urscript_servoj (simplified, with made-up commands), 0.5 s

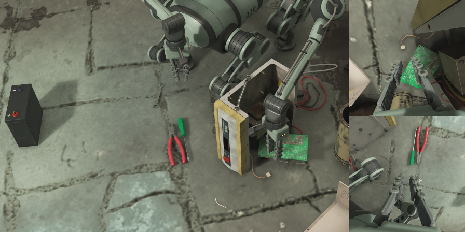R joints 35 8 -73 90 -144 93 28, 400 71 253, 0 0 -100, 68 -73 0, 17. L joints 2 44 -21 69 48 -63 -22, 398 467 112, -1 -1 -100, -37 -93 1, 28. Torso joints 23. Camera 1375 1085 1668, -44 -49 -76, -65 75 -11
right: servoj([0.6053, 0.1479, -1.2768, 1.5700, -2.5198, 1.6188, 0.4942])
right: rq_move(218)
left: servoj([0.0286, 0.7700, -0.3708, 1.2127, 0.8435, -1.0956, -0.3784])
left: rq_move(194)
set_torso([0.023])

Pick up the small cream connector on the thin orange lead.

right: servoj([0.6116, 0.1497, -1.2845, 1.5712, -2.5135, 1.6148, 1.2392])
left: servoj([0.1369, 0.6832, -0.4174, 0.9866, 0.8295, -1.0073, -0.5254])
left: rq_move(197)
